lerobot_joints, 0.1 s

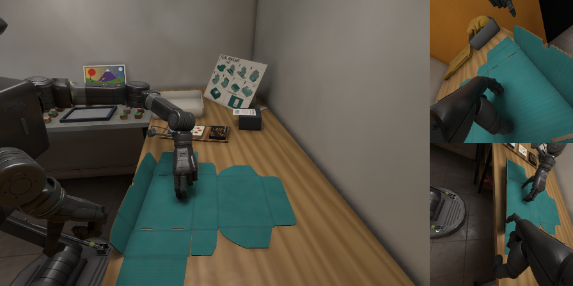R joints 101 68 -83 122 98 -79 -10, 388 -248 108, -14 -28 -95, 41 85 -32, 50, tips 16 19 106, 25 125 107, 6 44 75, -10 41 66, -21 39 60. L joints 89 29 -86 78 105 -56 -41, 562 43 17, 1 -1 -100, -15 99 -1, 70, tips 15 -3 124, 24 -88 125, 6 -88 125, -10 -41 65, -21 -40 58. Torso joints 188. Base. Camera 695 -546 539, -3 86 -51, 100 3 -1
{"right_j1.pos": 101.0, "right_j2.pos": 68.0, "right_j3.pos": -83.2, "right_j4.pos": 122.2, "right_j5.pos": 98.4, "right_j6.pos": -78.7, "right_j7.pos": -9.7, "right_grip.pos": 52, "right_thumb_x.pos": 16.4, "right_thumb_y.pos": 19.4, "right_thumb_z.pos": 106.3, "right_index_x.pos": 24.9, "right_index_y.pos": 124.6, "right_index_z.pos": 107.0, "right_middle_x.pos": 6.2, "right_middle_y.pos": 43.6, "right_middle_z.pos": 74.5, "right_ring_x.pos": -9.8, "right_ring_y.pos": 40.6, "right_ring_z.pos": 66.3, "right_little_x.pos": -21.4, "right_little_y.pos": 39.5, "right_little_z.pos": 60.1, "left_j1.pos": 88.8, "left_j2.pos": 29.2, "left_j3.pos": -86.3, "left_j4.pos": 78.1, "left_j5.pos": 104.6, "left_j6.pos": -56.1, "left_j7.pos": -40.5, "left_grip.pos": 73, "left_thumb_x.pos": 14.6, "left_thumb_y.pos": -3.1, "left_thumb_z.pos": 124.0, "left_index_x.pos": 24.1, "left_index_y.pos": -88.2, "left_index_z.pos": 125.2, "left_middle_x.pos": 5.7, "left_middle_y.pos": -87.8, "left_middle_z.pos": 124.8, "left_ring_x.pos": -9.5, "left_ring_y.pos": -40.7, "left_ring_z.pos": 64.6, "left_little_x.pos": -21.5, "left_little_y.pos": -39.7, "left_little_z.pos": 58.3, "t1.pos": 188.1, "forward.pos": 0.0, "left.pos": 0.0, "turn_left.pos": 0.0}

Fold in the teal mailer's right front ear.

{"right_j1.pos": 101.9, "right_j2.pos": 63.7, "right_j3.pos": -88.6, "right_j4.pos": 120.8, "right_j5.pos": 95.0, "right_j6.pos": -83.7, "right_j7.pos": -9.1, "right_grip.pos": 53, "right_thumb_x.pos": 15.9, "right_thumb_y.pos": 18.9, "right_thumb_z.pos": 106.6, "right_index_x.pos": 24.9, "right_index_y.pos": 127.5, "right_index_z.pos": 106.0, "right_middle_x.pos": 6.2, "right_middle_y.pos": 43.6, "right_middle_z.pos": 74.7, "right_ring_x.pos": -9.8, "right_ring_y.pos": 40.6, "right_ring_z.pos": 66.5, "right_little_x.pos": -21.2, "right_little_y.pos": 39.5, "right_little_z.pos": 60.1, "left_j1.pos": 87.3, "left_j2.pos": 29.2, "left_j3.pos": -86.6, "left_j4.pos": 77.5, "left_j5.pos": 104.6, "left_j6.pos": -55.5, "left_j7.pos": -41.6, "left_grip.pos": 71, "left_thumb_x.pos": 14.6, "left_thumb_y.pos": -5.0, "left_thumb_z.pos": 124.3, "left_index_x.pos": 24.0, "left_index_y.pos": -88.1, "left_index_z.pos": 125.3, "left_middle_x.pos": 6.2, "left_middle_y.pos": -88.8, "left_middle_z.pos": 125.5, "left_ring_x.pos": -9.5, "left_ring_y.pos": -40.7, "left_ring_z.pos": 64.8, "left_little_x.pos": -21.3, "left_little_y.pos": -39.7, "left_little_z.pos": 58.3, "t1.pos": 189.3, "forward.pos": 0.0, "left.pos": 0.0, "turn_left.pos": 0.0}
